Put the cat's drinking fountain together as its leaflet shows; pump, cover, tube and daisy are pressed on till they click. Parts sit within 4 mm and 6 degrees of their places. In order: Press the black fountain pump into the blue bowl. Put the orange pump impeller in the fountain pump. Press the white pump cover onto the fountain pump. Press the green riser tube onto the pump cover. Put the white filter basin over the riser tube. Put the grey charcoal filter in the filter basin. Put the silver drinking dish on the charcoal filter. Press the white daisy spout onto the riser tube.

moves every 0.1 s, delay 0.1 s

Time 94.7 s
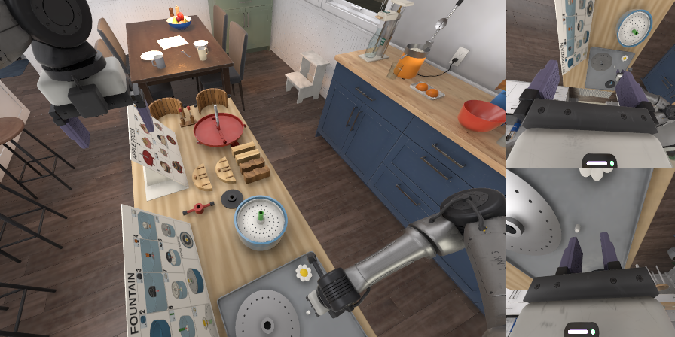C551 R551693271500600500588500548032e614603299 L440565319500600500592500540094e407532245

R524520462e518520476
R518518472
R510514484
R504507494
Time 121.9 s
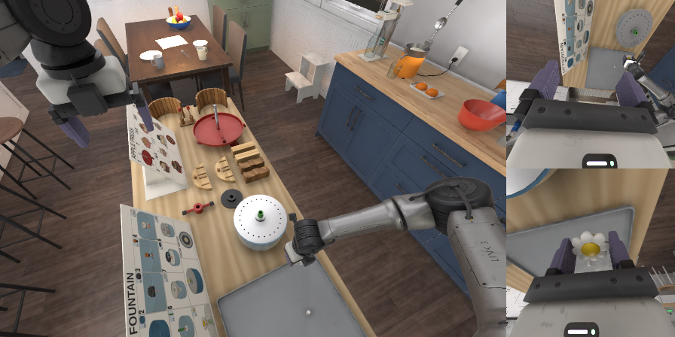C551 R535688307500600500592500540054e605600305 L440565319500600500592500540094e407532245

R471473534e474485515
R469475536
R469477537
R469480536
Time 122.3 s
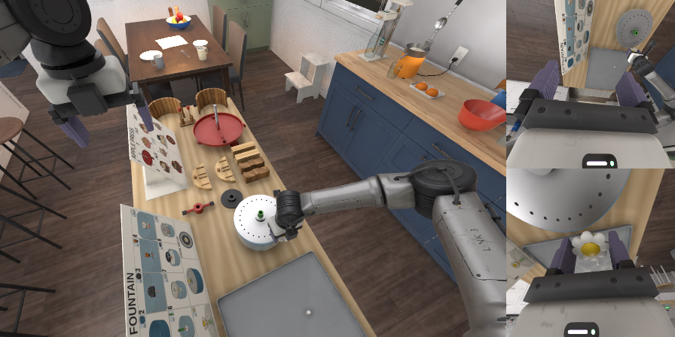C551 R521676322500600500592500540054e594594311 L440565319500600500592500540094e407532245

R471484534
R474488530
R481495522
R488500514
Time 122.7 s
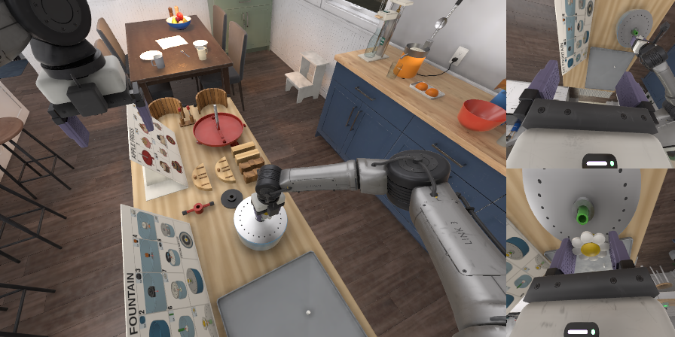C551 R508669337500600500592500540054e581592315 L440565319500600500592500540094e407532245

R495503506
R498503502
R499502501
R500501500
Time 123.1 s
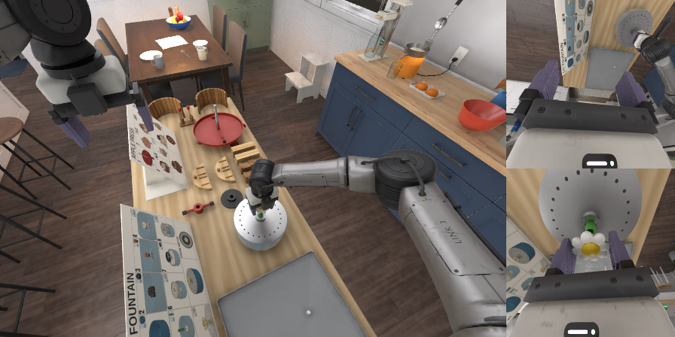C551 R505669341500600500592500540054e577593315 L440565319500600500592500540094e407532245

hold
hold
hold
R500505499
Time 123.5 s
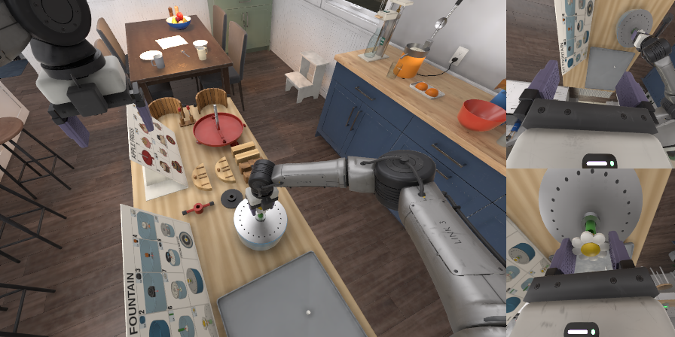C551 R505670341500600500592500540054e577593315 L440565319500600500592500540094e407532245

R501509499
R501511499
R501511499
R500511499
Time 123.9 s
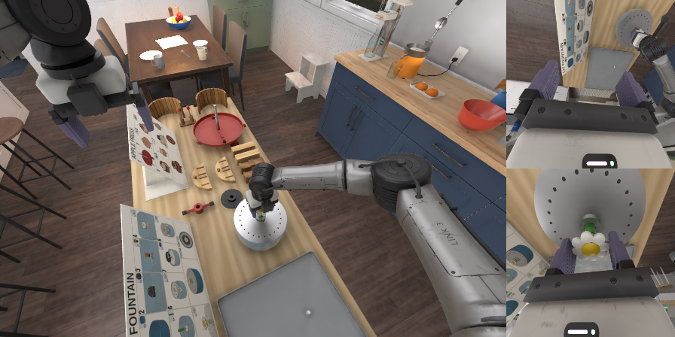C551 R505674340500600500592500540054e576595315 L440565319500600500592500540094e407532245

R500509500
R500505500
hold
hold
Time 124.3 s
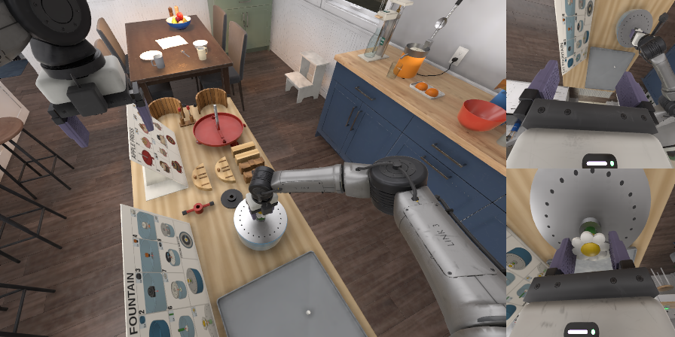C551 R505677340500600500592500540054e575597315 L440565319500600500592500540094e407532245

hold
R501504500
R501508500
R501509499
R501508497
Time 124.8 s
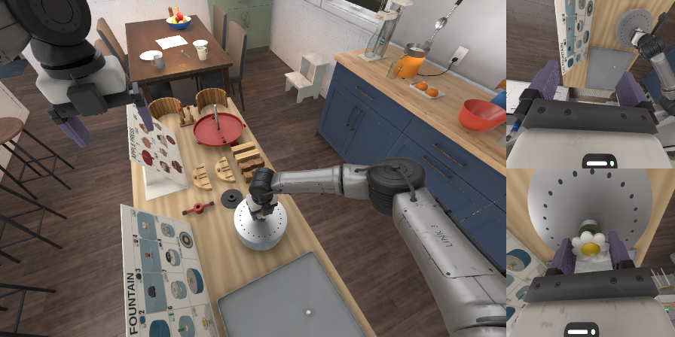C551 R505678340500600500592500540054e575598314 L439565319500600500592500540094e407532245

R502512496
R503514496
R503514496
hold
R503514495
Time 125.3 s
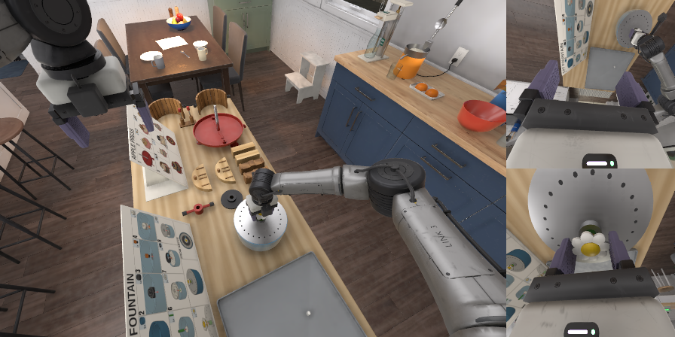C551 R505679340499600500592500540054e575598314 L440565319500600500592500540094e407532245

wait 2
R502508497
R501504498499500499516
R501503499
hold
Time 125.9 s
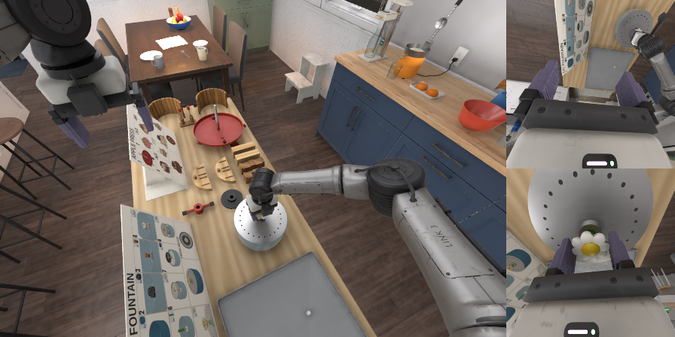C551 R505678340500600500592500540054e575598314 L439565319500600500592500540094e407532245

hold
hold
R500499500
hold
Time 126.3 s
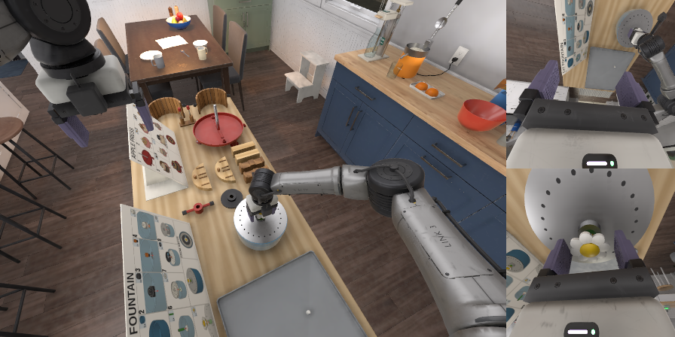C551 R506679340500600500592500540070e575598314 L440565319500600500592500540094e407532245

hold
hold
R500493500
R500485500
R501472498
